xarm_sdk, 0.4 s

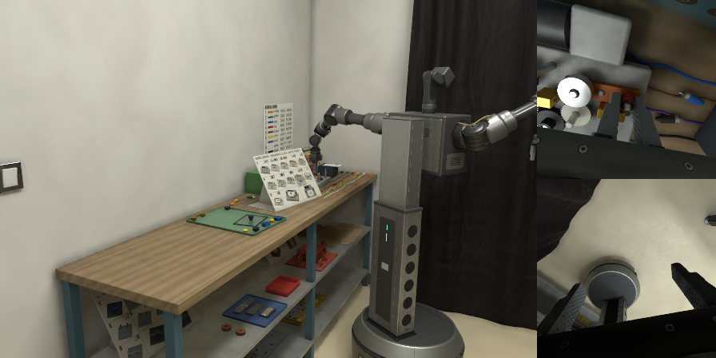R 568 -274 256, 0 0 -100, 0 -100 0, 110. L -26 847 63, 0 0 -100, 79 61 0, 17. Base. Camera -1641 -1532 612, 46 86 -20, 88 -47 0
right.set_servo_cartesian([568.1, -273.6, 256.1, 180.0, 0.1, 0.0])
right.set_gripper_position(850)
left.set_servo_cartesian([-26.2, 846.8, 63.0, 179.9, 0.0, 127.7])
left.set_gripper_position(131)
base.move(0.0, 0.0, 0.0)

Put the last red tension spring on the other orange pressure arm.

right.set_servo_cartesian([568.0, -273.8, 256.1, 180.0, 0.1, 0.0])
left.set_servo_cartesian([-26.1, 846.7, 62.7, 179.8, -0.1, 127.7])
left.set_gripper_position(216)
base.move(0.1, 0.0, 0.0)
